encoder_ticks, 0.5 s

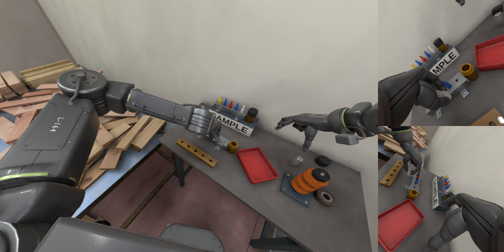R joints 86 83 -75 125 89 -63 12, 446 -277 182, 0 0 -100, 85 53 0, 81, tips 13 -11 103, 20 89 104, 5 90 105, -9 33 56, -18 33 51. L joints 98 25 -107 116 49 -61 79, 479 -31 90, 6 -3 -100, -88 46 -7, 9, tips 13 -27 105, 19 -50 105, 5 -48 105, -8 -34 49, -18 -34 44. Torso joints 704. Base. Camera 132 12 514, 67 12 -73, 17 -98 0
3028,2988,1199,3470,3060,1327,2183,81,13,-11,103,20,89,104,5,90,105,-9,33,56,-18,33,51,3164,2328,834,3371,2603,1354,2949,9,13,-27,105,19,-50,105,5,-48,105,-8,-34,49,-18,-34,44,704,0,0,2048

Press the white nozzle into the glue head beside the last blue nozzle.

3029,2988,1199,3472,3059,1327,2185,81,13,-10,103,20,89,104,5,90,105,-9,33,56,-18,33,51,3113,2211,845,3220,2594,1374,2932,0,12,-38,100,19,-45,104,5,-44,103,-9,-36,47,-18,-35,43,704,0,0,2048
